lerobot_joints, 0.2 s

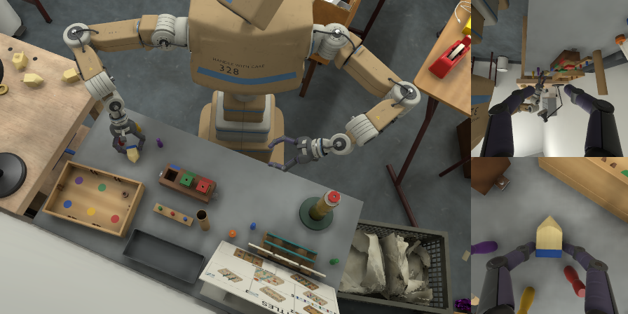R joints 12 85 -11 127 -71 -13 -162, 340 -427 825, 36 11 -93, 29 -96 0, 42, tips 0 -30 145, 0 29 146. L joints 85 52 -75 109 -47 28 -21, 394 98 981, -1 -86 -52, 100 -1 0, 48, tips 0 32 146, 0 -32 146. Torso joints 420. Base. Camera 845 -23 2100, -36 0 -93, -5 100 2
{"right_j1.pos": 12.1, "right_j2.pos": 84.7, "right_j3.pos": -10.9, "right_j4.pos": 127.0, "right_j5.pos": -71.0, "right_j6.pos": -12.7, "right_j7.pos": -162.0, "right_grip.pos": 33, "right_thumb_x.pos": 0.0, "right_thumb_y.pos": -29.8, "right_thumb_z.pos": 145.4, "right_index_x.pos": 0.0, "right_index_y.pos": 28.8, "right_index_z.pos": 146.1, "left_j1.pos": 84.8, "left_j2.pos": 52.3, "left_j3.pos": -74.8, "left_j4.pos": 109.0, "left_j5.pos": -46.7, "left_j6.pos": 27.7, "left_j7.pos": -20.8, "left_grip.pos": 38, "left_thumb_x.pos": 0.0, "left_thumb_y.pos": 32.4, "left_thumb_z.pos": 145.7, "left_index_x.pos": 0.0, "left_index_y.pos": -32.1, "left_index_z.pos": 146.2, "t1.pos": 420.2, "forward.pos": 0.0, "left.pos": 0.0, "turn_left.pos": 0.0}

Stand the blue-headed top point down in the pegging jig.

{"right_j1.pos": 11.9, "right_j2.pos": 84.9, "right_j3.pos": -10.8, "right_j4.pos": 127.0, "right_j5.pos": -70.7, "right_j6.pos": -12.6, "right_j7.pos": -162.0, "right_grip.pos": 27, "right_thumb_x.pos": 0.0, "right_thumb_y.pos": -26.1, "right_thumb_z.pos": 146.3, "right_index_x.pos": 0.0, "right_index_y.pos": 23.5, "right_index_z.pos": 146.2, "left_j1.pos": 84.8, "left_j2.pos": 52.3, "left_j3.pos": -74.8, "left_j4.pos": 109.0, "left_j5.pos": -46.8, "left_j6.pos": 27.7, "left_j7.pos": -20.8, "left_grip.pos": 38, "left_thumb_x.pos": 0.0, "left_thumb_y.pos": 33.1, "left_thumb_z.pos": 145.8, "left_index_x.pos": 0.0, "left_index_y.pos": -32.4, "left_index_z.pos": 146.2, "t1.pos": 420.0, "forward.pos": 0.0, "left.pos": 0.0, "turn_left.pos": 0.0}
